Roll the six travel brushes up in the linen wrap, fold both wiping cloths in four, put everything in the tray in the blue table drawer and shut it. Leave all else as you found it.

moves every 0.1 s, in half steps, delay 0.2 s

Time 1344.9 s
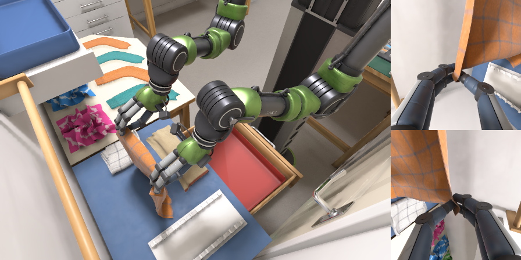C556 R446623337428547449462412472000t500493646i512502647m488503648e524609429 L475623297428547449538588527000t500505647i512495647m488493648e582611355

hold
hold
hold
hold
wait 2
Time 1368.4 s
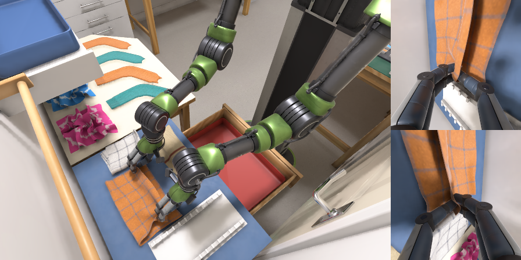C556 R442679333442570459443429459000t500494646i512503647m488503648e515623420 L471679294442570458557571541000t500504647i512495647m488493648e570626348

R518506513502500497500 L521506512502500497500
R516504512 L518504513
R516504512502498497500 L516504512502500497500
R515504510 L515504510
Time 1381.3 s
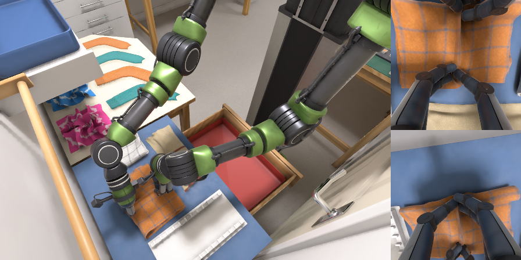C556 R440682300489599487442504582000t500496646i512504647m488512646e485601387 L463682317476596486442497581000t500504647i512493648m488488645e566630345

Rt500513493i500490495
Lm500500501
Lt500492496i500507497m500501500
Lt500487494i500510495m500505499
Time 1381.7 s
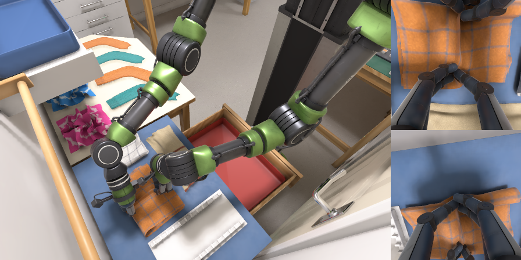C556 R440683300489599487442504582000t500497645i512504647m488510646e485601388 L463682317476596486442497581000t500505647i512495648m488490646e566630345

Lt500484491i500513493m500507497
hold
hold
hold
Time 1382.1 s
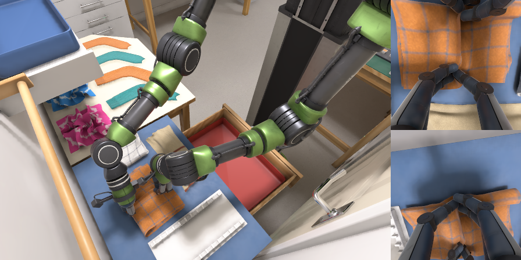C556 R440683300489599487442504582000t500497645i512504647m488510646e485601388 L463682317476596487442497581000t500503646i512496647m488490645e566630345

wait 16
Rt500509495i500493496m500493497 Lt500489494i500509496m500505499
Rt500495499i500505499m500503500 Lt500504498i500496498m500496500
Rt500484500i500518500m500514501 Lt500518500i500483500m500486502
Rt500479501i500523501m500517501 Lt500523500i500478500m500482502
Rt500474501m500519502 Lt500523501i500480501m500480503
Rt500484500i500511500m500518502 Lt500513500i500488500m500480503
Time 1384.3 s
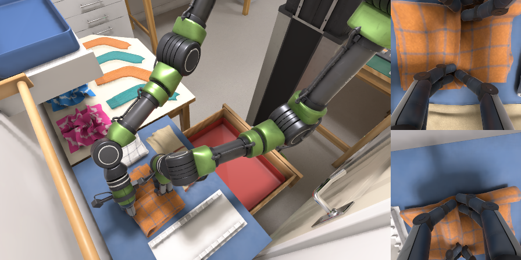C556 R440683300489599487442504582007t500489644i512513646m488513645e485601388 L463683317476596487442497581007t500512645i512488646m488488644e566630345

Rt500493500m500516502 Lm500482503
Rm500514502 Lm500484503
Rm500512502 Lm500486503
Rt500502500i500498500m500502502 Lm500487503
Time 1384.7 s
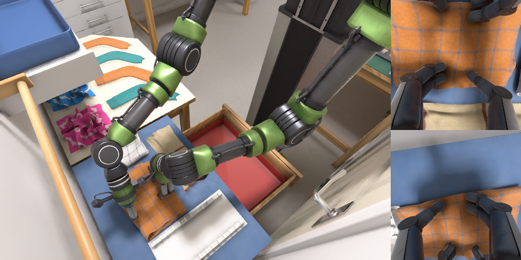C556 R441683300489599487442504582041t500470645i512528647m488528645e485601387 L463682317476596487442497581040t500529646i512472647m488473645e566630345

Rt500505499i500494499m500496501
Rt500510497i500491498m500492499
Ri500492498m500492499 Lm500491503
Rt500504499i500496499m500494500
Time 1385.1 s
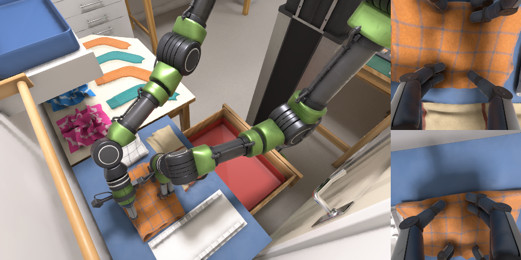C556 R440682300488599488442503582036t500473645i512525646m488528645e485601387 L463682317476596486442497581041t500529646i512472647m488470646e566630345

Rt500500501i500499500m500498501 Lm500492503
Rt500498502i500501501m500500502 Lm500493503
Rt500498502
Rt500498501i500501501 Lm500493503
hold
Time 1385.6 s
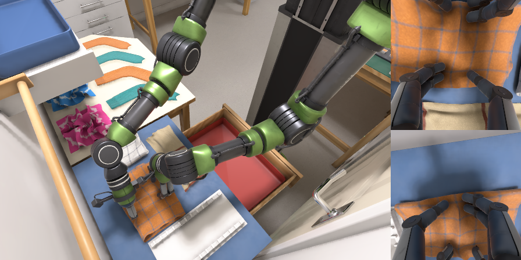C556 R440683300488599488442504582026t500478644i512520645m488521645e485601388 L463682317476596486442497581041t500529646i512472647m488470647e566630345

Rm500501501 Lm500494502
Lm500494502
hold
Rt500499500
Lm500495502
Rm500502501
hold
Lm500495502
R502502501t500495501i500507501m500507502 L503508500m500496502
R502496501m500508502 L503504500
R500490503m500509502 L501498498
R500486503i500503500m500509502 L501492498m500495501
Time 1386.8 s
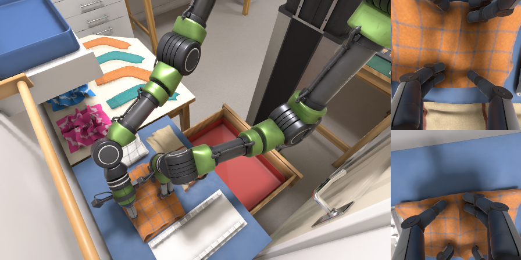C556 R441683300489599488442504582033t500474645i512523646m488522645e485601387 L463682317476596486442497581041t500529646i512472647m488471647e566630345

R500482503 L502486497m500496501
R503482502m500499500 L501484498m500498500
R503484502m500497499 L501486498m500503499
Rm500496499 L500490500m500504498
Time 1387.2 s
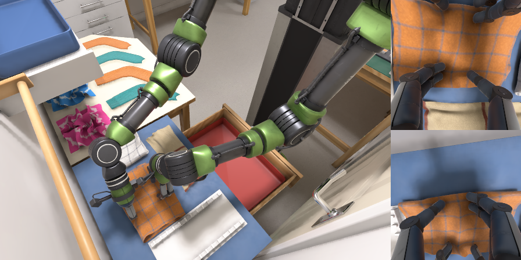C556 R440680300489599488442504582042t500471646i512528647m488532648e485602389 L463680316476596487442497581043t500529646i512472647m488468648e566630345

hold
Lm500502499
hold
hold
R500496503 L502498501
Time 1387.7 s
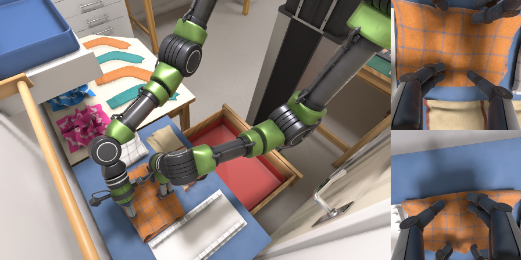C556 R440679300489599488442504582040t500471646i512528647m488528647e486603389 L463679316476596487442497581041t500529646i512472647m488472647e566630345

Re498508499 L502496501e497508498
R500496503e500522503 Le497518498
Re502536504 Le495530497
Re502544504 Le494536498
Re502546504 Le492540497
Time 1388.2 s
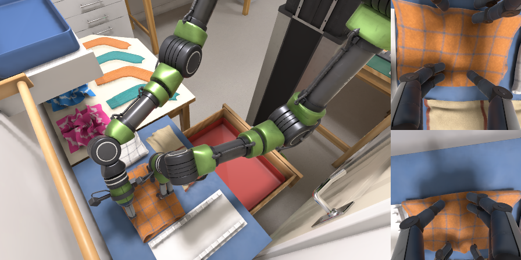C556 R440679300489599488442504582040t500471646i512528647m488528647e486605390 L463679316476596487442496581041t500529646i512472647m488472647e566632345

R503498502e502544501 Le492538497
Re500536500 L500500503e492534497
Re498526499 Le492526497
R502500501
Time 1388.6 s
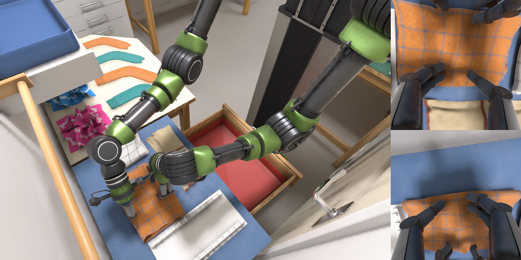C556 R440679300489599487442504582040t500471646i512528647m488528647e487614391 L463679316476596487442496581041t500529646i512472647m488472647e565639344

hold
hold
hold
L502500501498500499500
